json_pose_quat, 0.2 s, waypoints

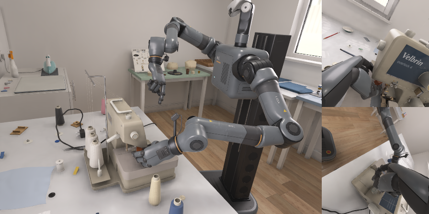R 517 145 999, 40 -12 -91, -42 86 -30, 0, tips 35 77 95, 30 110 121, 6 40 65, -13 38 60. L 572 406 861, 44 -74 -52, -77 -60 21, 13, tips 17 -25 123, 25 -67 125, 6 -44 75, -13 -41 67. Base. Camera 605 1051 1312, -14 -91 -38, -99 12 6
{"right": {"position": [0.517, 0.145, 0.999], "rotation": [0.186, -0.242, 0.946, -0.109], "gripper": 0.000, "thumb": [0.035, 0.077, 0.095], "index": [0.030, 0.110, 0.121], "middle": [0.006, 0.040, 0.065], "ring": [-0.013, 0.038, 0.060]}, "left": {"position": [0.572, 0.406, 0.861], "rotation": [0.294, 0.804, -0.334, 0.395], "gripper": 0.013, "thumb": [0.017, -0.025, 0.123], "index": [0.025, -0.067, 0.125], "middle": [0.006, -0.044, 0.075], "ring": [-0.013, -0.041, 0.067]}, "base": [0.000, 0.000, 0.000]}

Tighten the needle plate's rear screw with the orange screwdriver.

{"right": {"position": [0.517, 0.145, 1.000], "thumb": [0.035, 0.077, 0.094], "index": [0.029, 0.110, 0.120]}, "left": {"position": [0.572, 0.405, 0.862], "rotation": [0.270, 0.822, -0.285, 0.413], "thumb": [0.016, -0.026, 0.123], "middle": [0.006, -0.044, 0.074]}}
